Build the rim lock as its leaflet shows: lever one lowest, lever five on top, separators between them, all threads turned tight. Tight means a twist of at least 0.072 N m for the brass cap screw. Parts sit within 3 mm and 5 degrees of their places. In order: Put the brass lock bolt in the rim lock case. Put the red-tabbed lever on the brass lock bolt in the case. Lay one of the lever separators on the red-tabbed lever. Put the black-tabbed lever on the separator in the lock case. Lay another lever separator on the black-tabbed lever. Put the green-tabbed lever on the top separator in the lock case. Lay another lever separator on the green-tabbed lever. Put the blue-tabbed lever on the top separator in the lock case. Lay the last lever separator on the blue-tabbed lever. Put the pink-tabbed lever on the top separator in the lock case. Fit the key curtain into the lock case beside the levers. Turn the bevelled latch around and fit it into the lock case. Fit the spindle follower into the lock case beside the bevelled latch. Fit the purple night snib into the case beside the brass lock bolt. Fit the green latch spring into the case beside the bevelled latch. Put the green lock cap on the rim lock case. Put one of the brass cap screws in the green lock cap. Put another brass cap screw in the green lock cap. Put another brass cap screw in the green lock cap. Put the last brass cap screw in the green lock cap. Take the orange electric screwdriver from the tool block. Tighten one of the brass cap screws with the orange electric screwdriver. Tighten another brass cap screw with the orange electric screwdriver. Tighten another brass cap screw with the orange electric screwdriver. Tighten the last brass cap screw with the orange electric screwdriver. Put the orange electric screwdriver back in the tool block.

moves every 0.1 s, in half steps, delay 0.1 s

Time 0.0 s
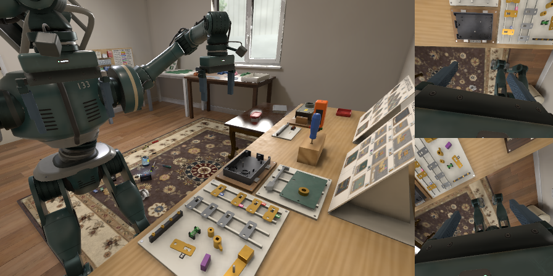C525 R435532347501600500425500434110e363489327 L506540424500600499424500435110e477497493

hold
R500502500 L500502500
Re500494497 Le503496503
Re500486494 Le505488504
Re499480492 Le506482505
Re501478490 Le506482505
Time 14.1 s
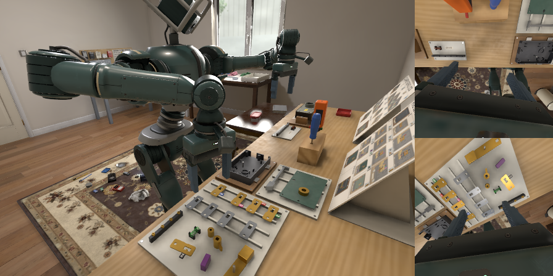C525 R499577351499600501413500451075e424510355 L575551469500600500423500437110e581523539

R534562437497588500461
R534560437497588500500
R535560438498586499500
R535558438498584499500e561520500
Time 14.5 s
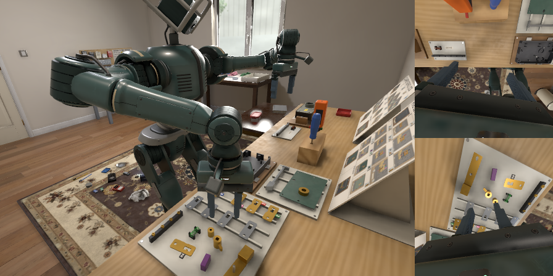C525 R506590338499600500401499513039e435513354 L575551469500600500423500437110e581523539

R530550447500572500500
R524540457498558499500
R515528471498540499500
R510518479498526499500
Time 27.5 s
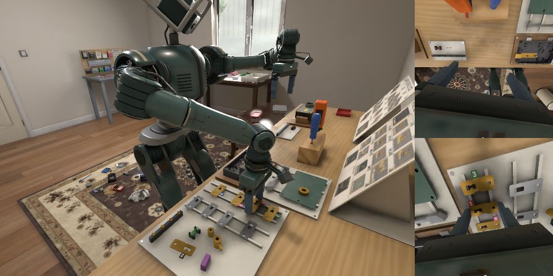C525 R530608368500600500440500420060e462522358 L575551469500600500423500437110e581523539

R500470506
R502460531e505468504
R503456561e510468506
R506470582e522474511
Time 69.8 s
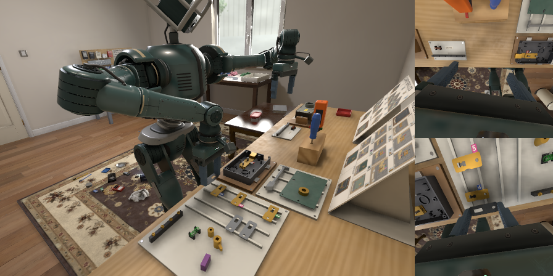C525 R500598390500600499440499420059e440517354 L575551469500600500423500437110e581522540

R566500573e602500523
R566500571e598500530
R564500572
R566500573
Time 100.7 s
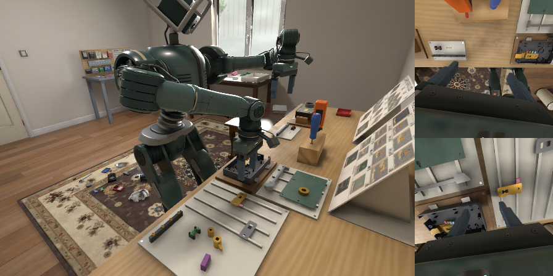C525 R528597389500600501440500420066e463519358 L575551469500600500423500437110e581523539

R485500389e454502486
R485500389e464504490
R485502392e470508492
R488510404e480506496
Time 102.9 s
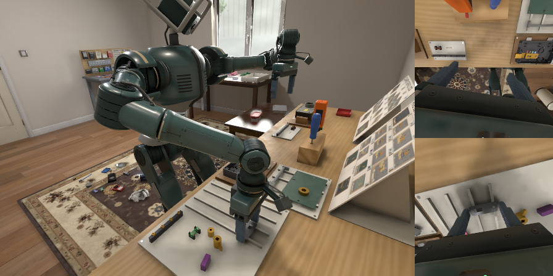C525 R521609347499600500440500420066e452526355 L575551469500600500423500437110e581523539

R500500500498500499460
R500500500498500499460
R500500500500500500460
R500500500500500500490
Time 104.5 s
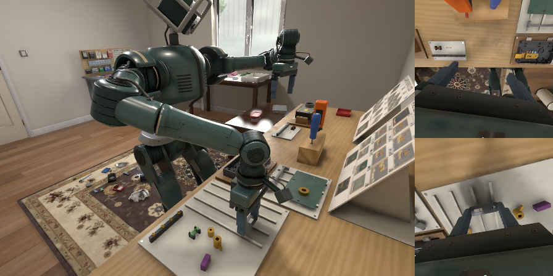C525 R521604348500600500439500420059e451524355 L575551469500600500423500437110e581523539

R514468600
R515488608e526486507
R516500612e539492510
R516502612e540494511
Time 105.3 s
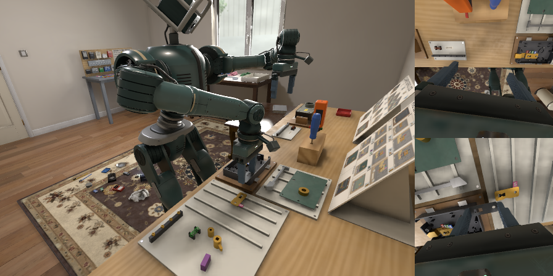C525 R528598393500600500439500420059e463519359 L575551469500600500423500437110e581523539

R516500612
R516500609
R513506591
R510510570
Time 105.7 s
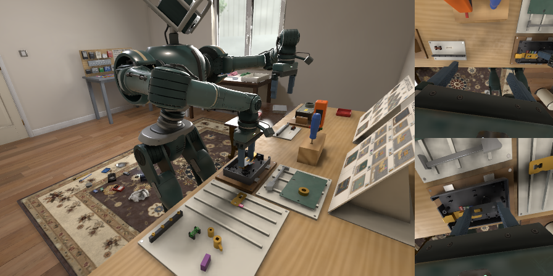C525 R531598416500600500440500420059e477520366 L575551469500600500423500437110e581523539

R506512548
R505510531e524500521
R504508517e515498513
R502504507
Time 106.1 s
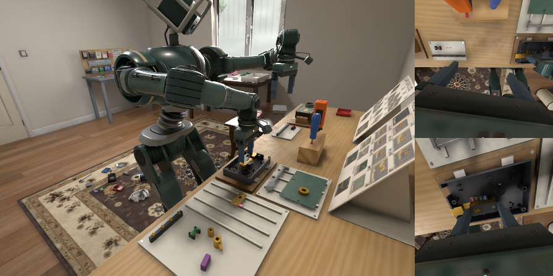C525 R533601425500600501440501420059e485521371 L575552469500600500423500437110e581523539

R500500503
hold
hold
hold
hold
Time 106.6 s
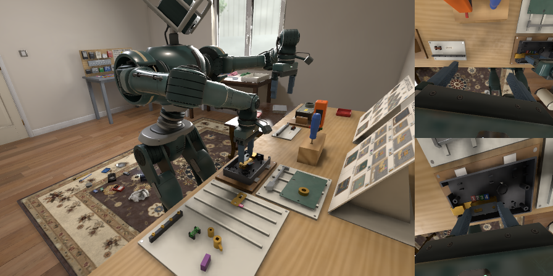C525 R533601426500600501440501420059e486521372 L575551469500600500423500437110e581523539

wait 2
R500502500
R500506500
R500510500
R500512500
R500510500
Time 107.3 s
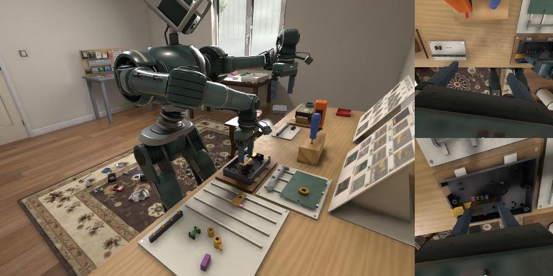C525 R533602426500600501440501420059e486522372 L575551469500600500423500437110e581523539

R500510500
R500508500
hold
hold
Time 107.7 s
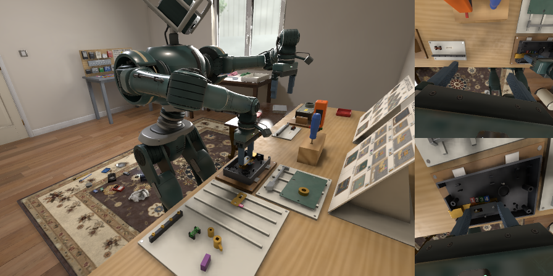C525 R533604426500600501440501420059e486523372 L575551469500600500423500437110e581523539

hold
R500500500499500502510
R500500500499500502506
R500500500500500500500
hold
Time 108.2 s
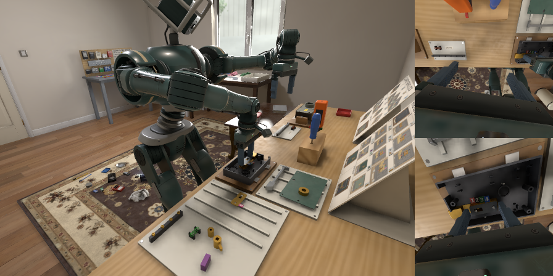C525 R533604426500600500439500420065e487523373 L575551469500600500423500437110e581523539

R498492499
R500478500
R495466482
R485462447
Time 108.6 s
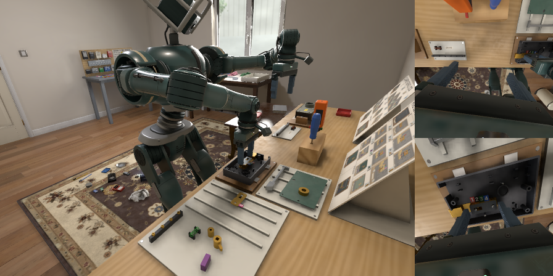C525 R533602426500600501440500420065e486522372 L575551469500600500423500437110e581523539

R476470415
R473484403
R472496401500500500504
R473500400
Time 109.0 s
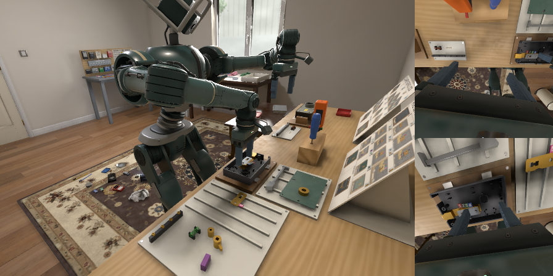C525 R529596411500600501439501420065e474518364 L575551469500600500423500437110e581523539

R473502400
R473502400499500502500e437492477
R475506410e448494484
R482514426e458506487
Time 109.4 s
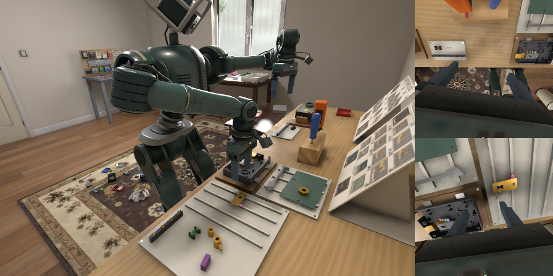C525 R523597390500600501440500420069e459518357 L575551469500600500423500437110e581523539

R486522446
R491522465
R494516479
R498508490
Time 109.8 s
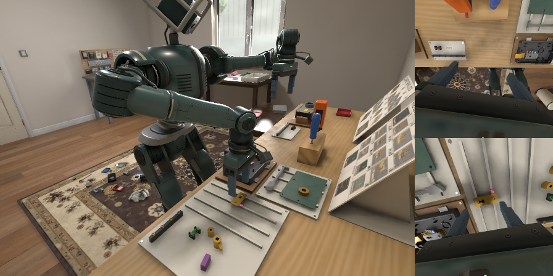C525 R519600377500600500440500420069e452520355 L575551469500600500423500437110e581523539

hold
R500502500
hold
R500500500
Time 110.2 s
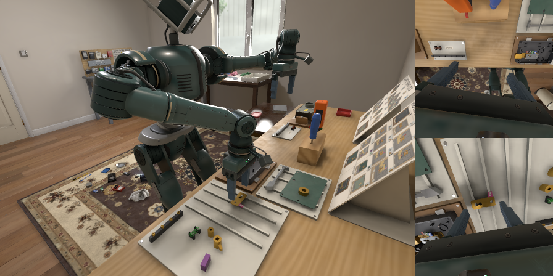C525 R519601376500600500440500420069e452520355 L575551469500600500423500437110e581523539

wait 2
R502514501
R503528500
R500536500
R500530500
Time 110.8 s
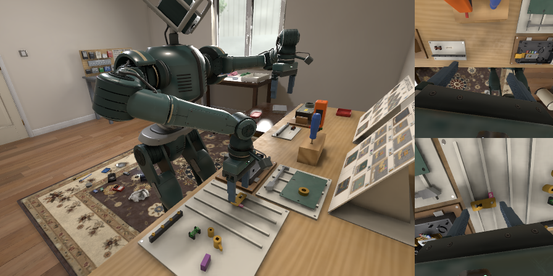C525 R519604376500600500440500420069e453522355 L575551469500600500423500437110e581523539

R500520500
R501510498
R500506500
hold
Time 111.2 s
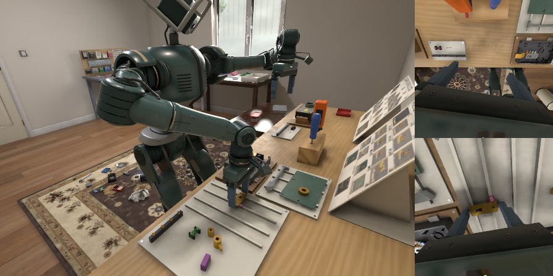C525 R519609376500600500440500420069e454524355 L575551469500600500423500437110e581523539

hold
R500500500500500500460
R500500500500500500460
R500500500500500500460
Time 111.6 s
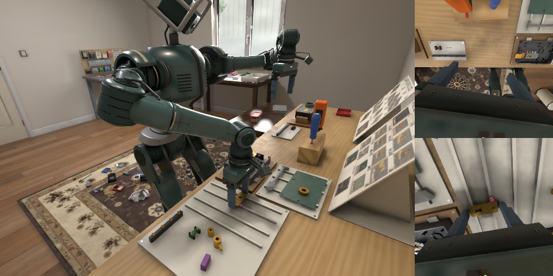C525 R519609376500600500440500420067e454524355 L575551469500600500423500437110e581523539

R500498500500500500460
R500498500500500500490
R500500500500500500490
R500500500500500500490
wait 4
R500492500
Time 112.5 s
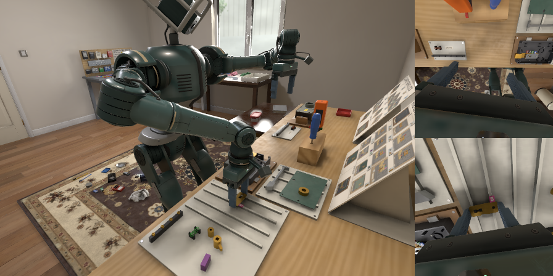C525 R519609376500600500440500420060e454524355 L575551469500600500423500437110e581523539

R500482500
R500474500
R500470506
R509460532
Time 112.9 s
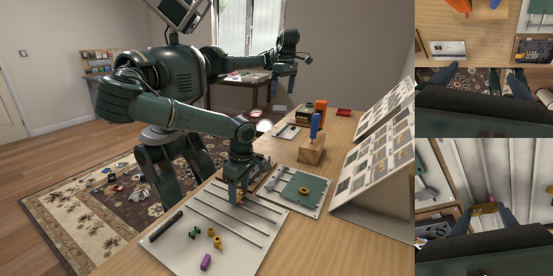C525 R519605376500600500440500420060e453523355 L575551469500600500423500437110e581523539

R517456565
R524470588e552482516
R525488596e565488522
R525500599e566494525
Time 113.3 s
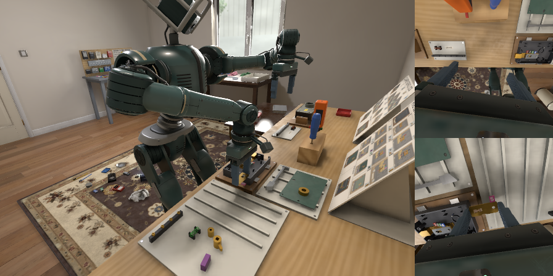C525 R523598390500600500440500420060e458519357 L575551469500600500423500437110e581523539

R527502600
R525500599
R527498597
R523506583
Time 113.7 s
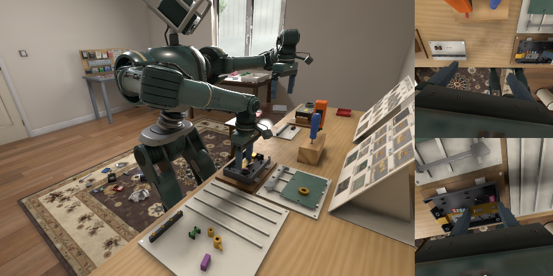C525 R529598411500600500440500420060e473519364 L575551469500600500423500437110e581523539

R517512568
R513512546
R509510529501500498500
R504508517
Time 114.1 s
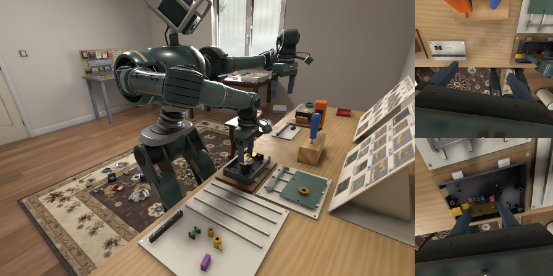C525 R532600424500600500440500420060e484521371 L575551469500600500423500437110e581523539

R502504510
hold
hold
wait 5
R500502500
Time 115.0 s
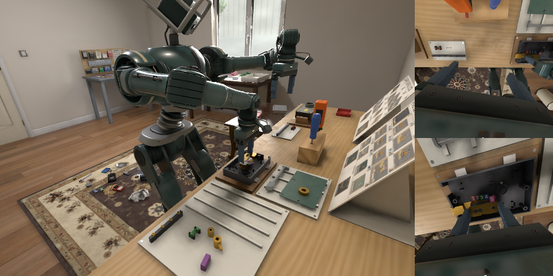C525 R533601426500600501440500420060e486522372 L575551469500600500423500437110e581523539

R500506500
R500510500
R500510500
R500510500
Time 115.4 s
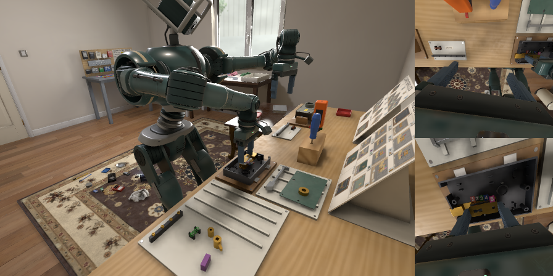C525 R533602426500600501440500420060e486523372 L575551469500600500423500437110e581523539

R500510500
R500508500
hold
hold
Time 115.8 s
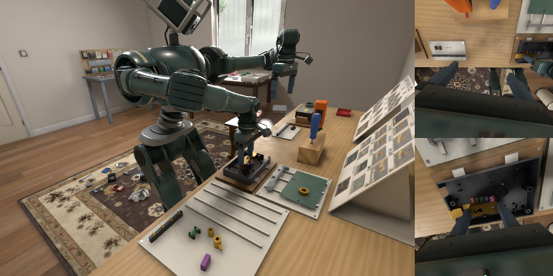C525 R533604426500600501440500420060e486524372 L575551469500600500423500437110e581523539

hold
R500500500500500500510
R500500500500500500506
hold
hold
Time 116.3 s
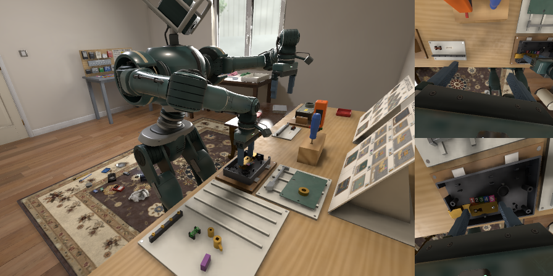C525 R533604426500600501440500420066e486524372 L575551469500600500423500437110e581523539

R500494500
R500480500
R493468481
R478462446
R463468417
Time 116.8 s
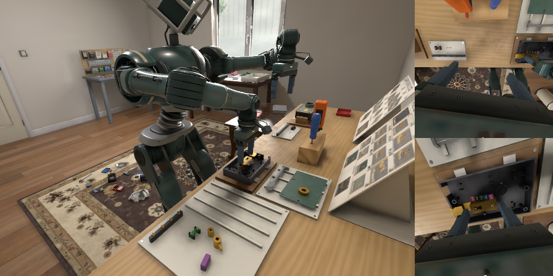C525 R532601425500600500440500420066e485522371 L575551469500600500423500437110e581523539

R458484405e419478450
R458496402500500500460
R459500401500500500460
R456502401499500502460
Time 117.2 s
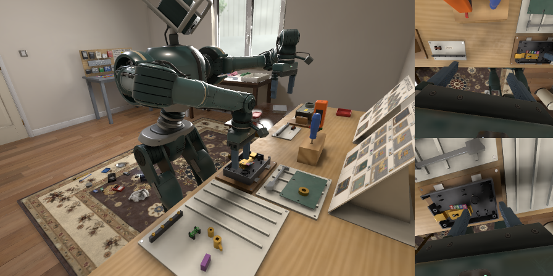C525 R524596406501600501440501420066e468518361 L575551469500600500423500437110e581523539

R458500402499500502467
R459500401
R459500401
R459500401500500500500e427500489
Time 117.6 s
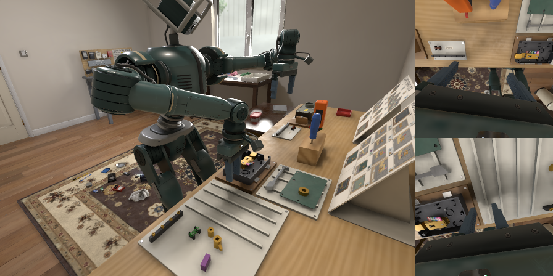C525 R515596385500600500440500420030e450518355 L575551469500600500423500437110e581523539

R459500401e436496494
R459500401
R458502402
R463506412
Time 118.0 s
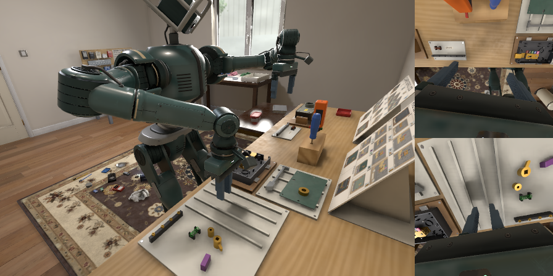C525 R506596364500600501440501420024e435518353 L575551469500600500423500437110e581523539

R470514428
R478518446
R485518466
R490514481
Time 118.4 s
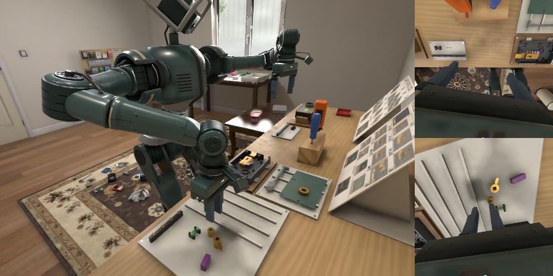C525 R500599348500600500440500420024e428520354 L575551469500600500423500437110e581523539

R495508490
R500504494
R501502498
hold
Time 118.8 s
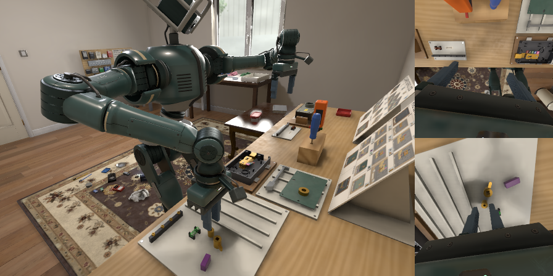C525 R498601345500600500440500420024e428521354 L575551469500600500423500437110e581523539

hold
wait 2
R500512500
R498524499
R498528499
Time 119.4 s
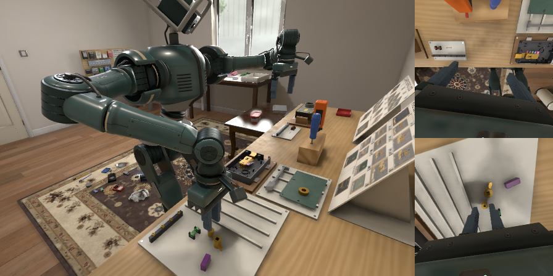C525 R498602345500600500440500420024e428522354 L575551469500600500423500437110e581523539

R500524500
R500518500
R500512500
hold
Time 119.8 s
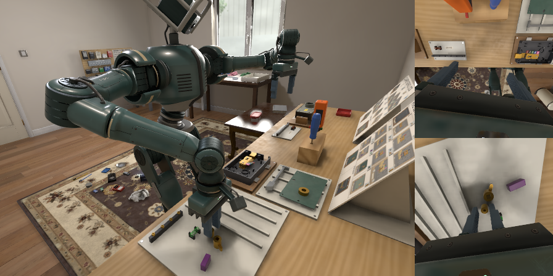C525 R498607345500600500440500420024e429523353 L575551469500600500423500437110e581523539

hold
R500500500500500500475
hold
hold
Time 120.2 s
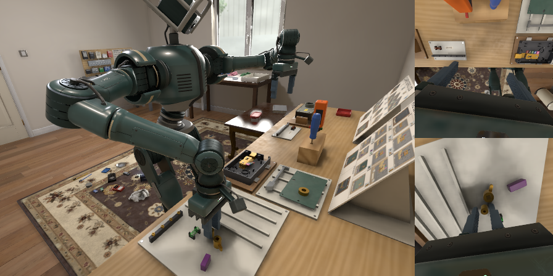C525 R498608345500600500440500420019e429524353 L575551469500600500423500437110e581523539

hold
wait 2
R500488500
R499476502
R499466502
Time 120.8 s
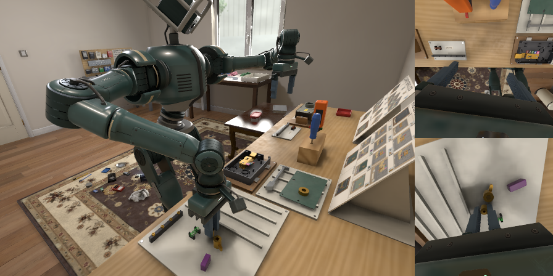C525 R498607345500600500440500420016e429523353 L575551469500600500423500437110e581523539

R502460507e493478502
R514454533
R526452568
R533468593
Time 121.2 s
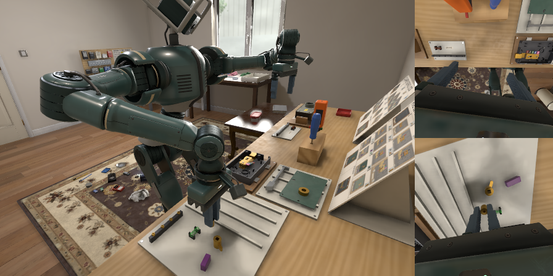C525 R499599348500600500440500420016e428520354 L575551469500600500423500437110e581523539

R537488601
R537500604
R537500604
R537500604e571490506
